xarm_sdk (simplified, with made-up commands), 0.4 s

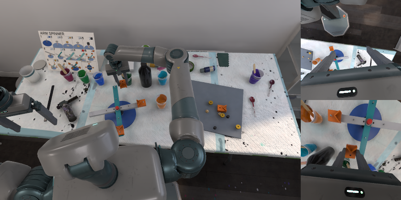R 663 -29 167, -1 -1 -100, 0 100 -1, 41. L 303 277 483, 0 0 -100, 0 100 0, 128. Base. Camera -55 -139 1098, 51 -3 -86, -18 -98 -7
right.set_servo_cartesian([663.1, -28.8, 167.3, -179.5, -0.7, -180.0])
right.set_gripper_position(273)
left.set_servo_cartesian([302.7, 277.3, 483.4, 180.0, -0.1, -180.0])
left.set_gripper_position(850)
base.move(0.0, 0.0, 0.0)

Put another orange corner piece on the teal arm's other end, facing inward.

right.set_servo_cartesian([686.3, 36.0, 142.4, -179.8, 0.2, -179.2])
right.set_gripper_position(10)
left.set_servo_cartesian([302.7, 277.1, 484.4, 180.0, -0.1, -180.0])
